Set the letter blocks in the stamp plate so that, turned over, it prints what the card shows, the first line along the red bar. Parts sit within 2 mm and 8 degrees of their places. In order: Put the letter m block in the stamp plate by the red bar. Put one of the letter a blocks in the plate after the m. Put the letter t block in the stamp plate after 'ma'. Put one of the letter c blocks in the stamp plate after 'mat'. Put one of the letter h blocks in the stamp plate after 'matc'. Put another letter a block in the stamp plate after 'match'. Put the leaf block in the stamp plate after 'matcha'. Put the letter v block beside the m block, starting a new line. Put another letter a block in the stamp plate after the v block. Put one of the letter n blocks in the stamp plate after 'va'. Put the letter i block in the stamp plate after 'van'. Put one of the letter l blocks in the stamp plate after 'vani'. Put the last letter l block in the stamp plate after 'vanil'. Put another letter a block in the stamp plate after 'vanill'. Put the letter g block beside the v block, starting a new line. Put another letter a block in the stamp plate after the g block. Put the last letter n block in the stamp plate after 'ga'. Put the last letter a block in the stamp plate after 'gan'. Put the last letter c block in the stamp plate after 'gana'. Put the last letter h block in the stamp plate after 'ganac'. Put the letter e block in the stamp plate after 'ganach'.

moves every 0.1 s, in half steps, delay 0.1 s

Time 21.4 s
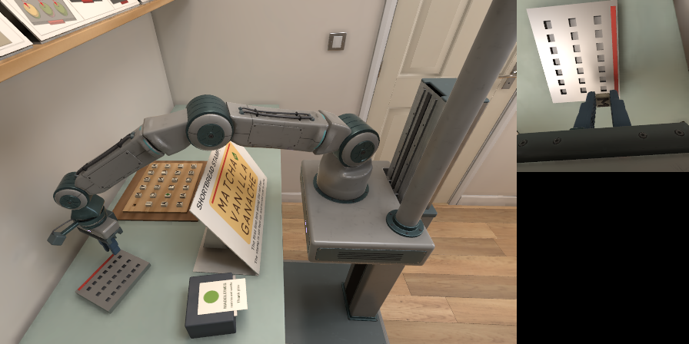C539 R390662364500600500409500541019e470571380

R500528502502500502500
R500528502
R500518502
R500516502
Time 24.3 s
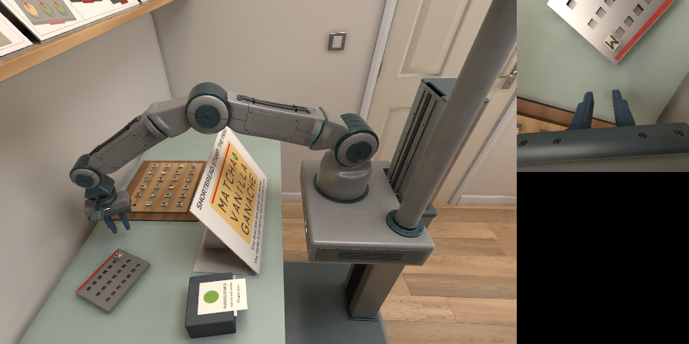C539 R388662388500600501416500446026e468568397

R492496581500392498500
R492498581502392498500
R492498581502394500500
R492498579502394500500
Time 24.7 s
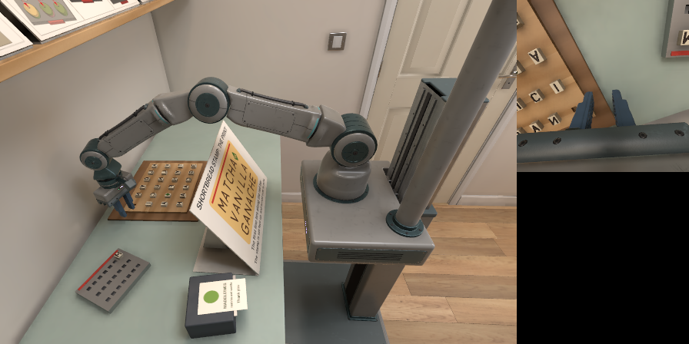C539 R386662405500600502480502402026e467570410

R494502580502394500500
R492504579502394500500
R492504579502394502500
R492504579500394502500
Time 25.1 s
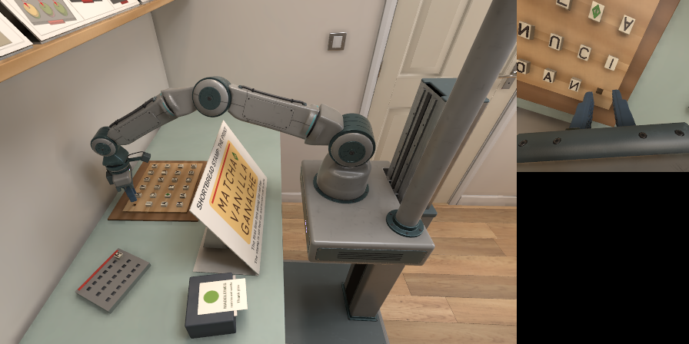C539 R385662423499600503556504417026e468573422

R492508579500392502500
R490512577502392502500
R491516567502406502500
R494518546502434502500
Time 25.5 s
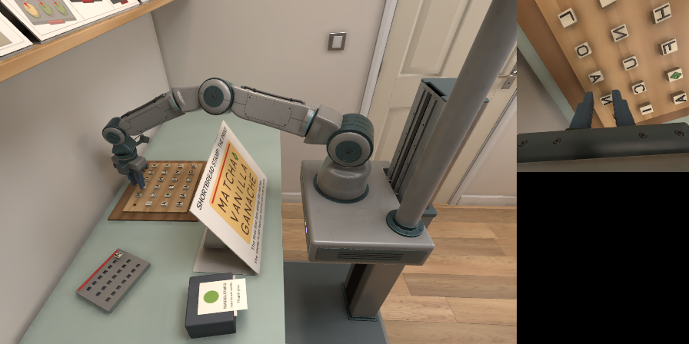C539 R383665440496600502599504485026e469580432

R497518526500462502500
R499510510500484502500
hold
hold
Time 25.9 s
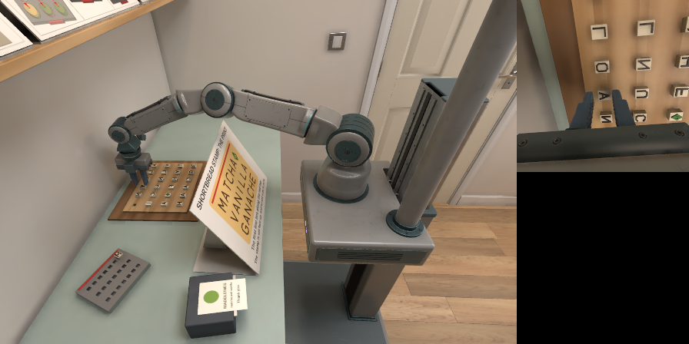C539 R383667442495600501600505497026e469583434

hold
R502510500500500498500
R504522500500502496500
R502524498
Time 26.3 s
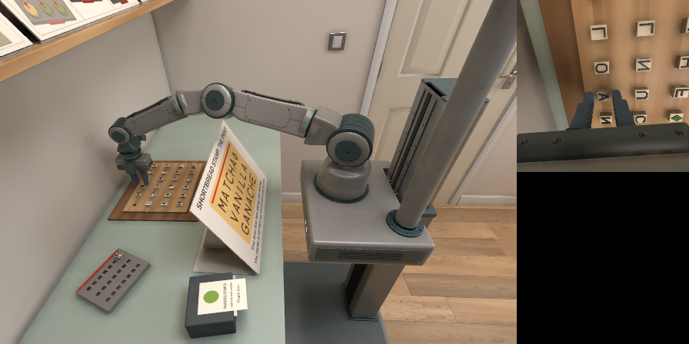C539 R383670442497600501600503496026e469585434

R500518498
R500508500
hold
hold
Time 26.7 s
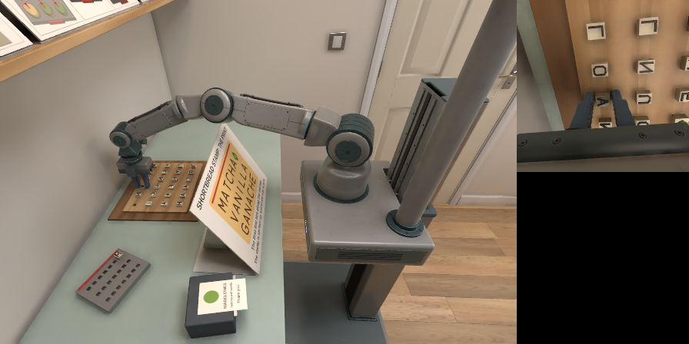C539 R383672442497600501600503496026e469586434

hold
R500500500498500500486
hold
R500500500500500500500
hold
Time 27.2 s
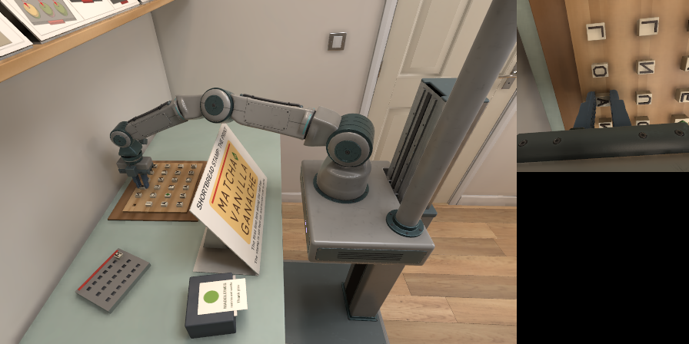C539 R383672442497600501600503496019e469587434

R500492500
R500478500
R501466488500512500490
R502460468500536500500e504464494
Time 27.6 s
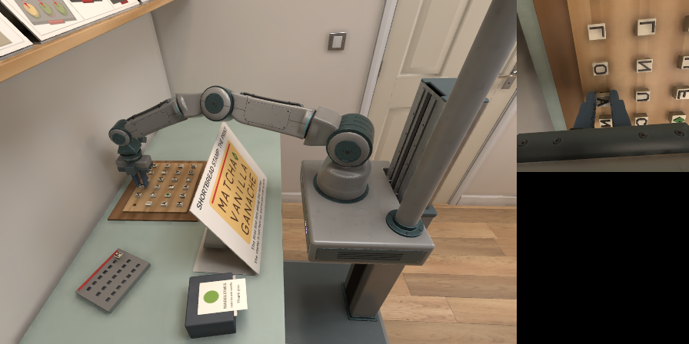C539 R383667441497600501599503489019e469583434

R503464446500564498500
R504472428500588498500
R506480418500600498500
R507486413500604498500
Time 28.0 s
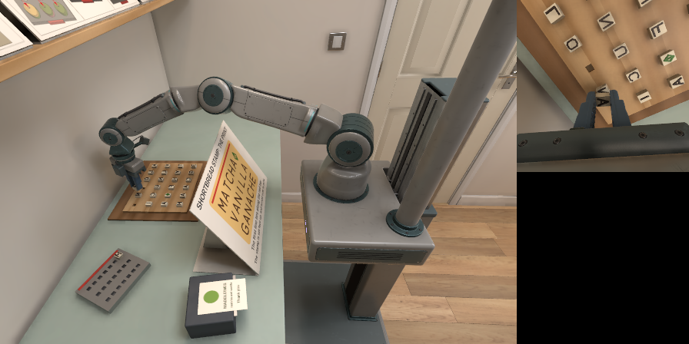C539 R384661425498600503571503430019e469575426

R508490415500606498500
R508492413500606500500
R506494414500606500500
R506496414500606498500
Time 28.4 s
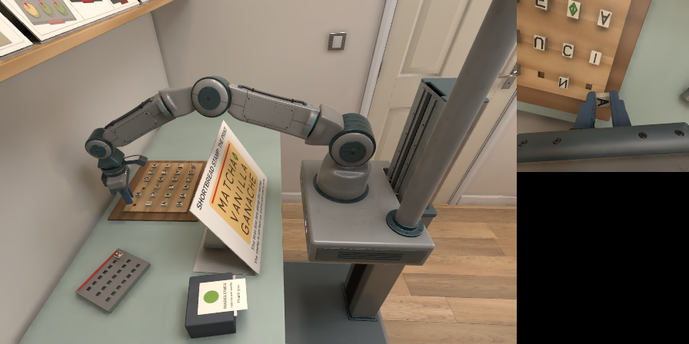C539 R385659406500600503500503400019e467570413

R506500414500608498500
R506502414500608500500
R506500414500606500500
R506502414500606500500
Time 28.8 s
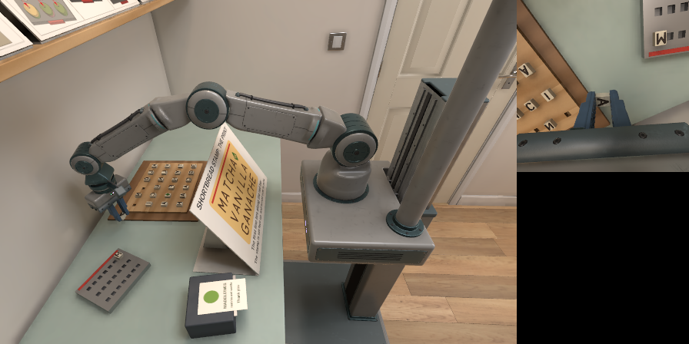C539 R386659389502600502436503423019e467571399

R506506414500606500500
R505508412500606500500
R504510416500606500500
R504514422500606500500e504522454
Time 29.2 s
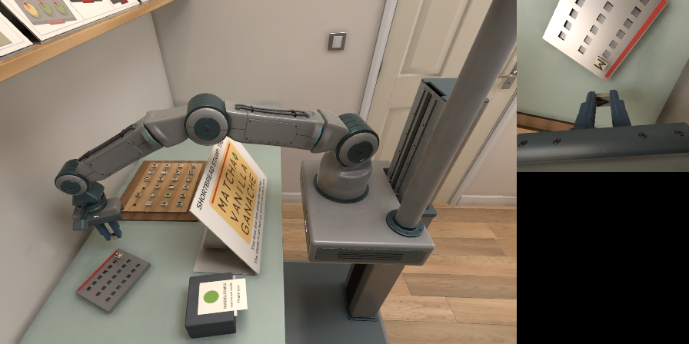C539 R387662368503600500400503502019e468574386

R503518438500590500500
R502520458500560500500
R503518478500532500500
R500508492
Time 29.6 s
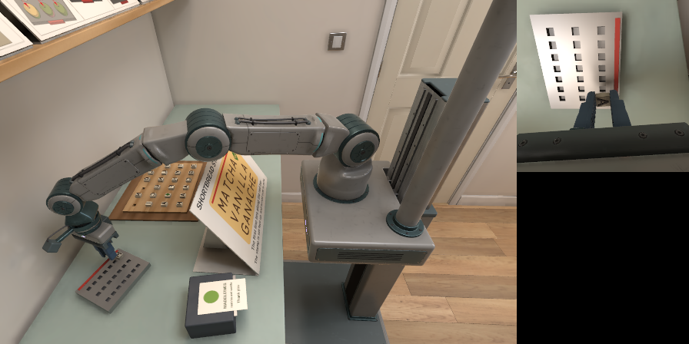C539 R388665360502600499409502540019e468579380

R500500500500504500500
hold
hold
R502510502
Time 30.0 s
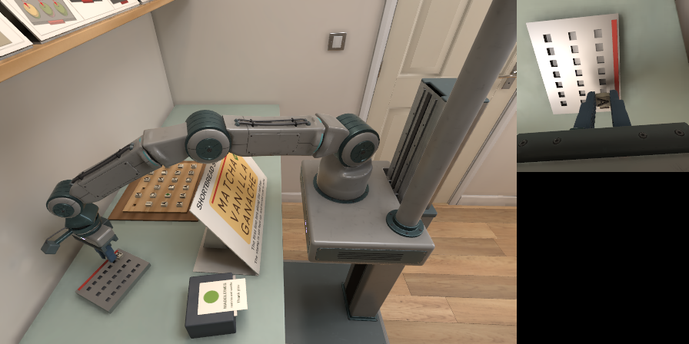C539 R387665360502600499409502541019e468579380

R502518502
R502522502
R500518502
R500518502
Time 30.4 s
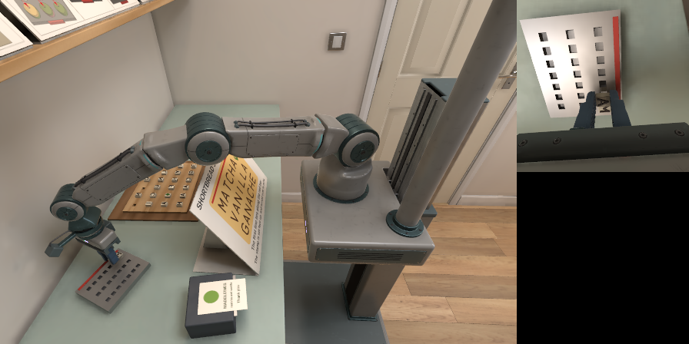C539 R388670361502600499409503541019e467581380

R500516500
R500512500
hold
hold
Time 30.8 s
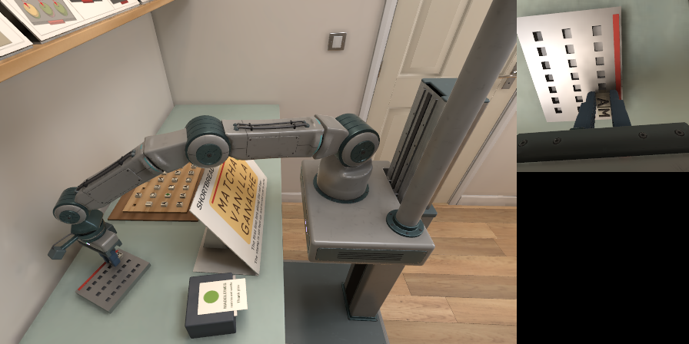C539 R388671361502600499409502541019e467582379

R500500500
hold
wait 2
R500500500500500500514
R500500500500500500507
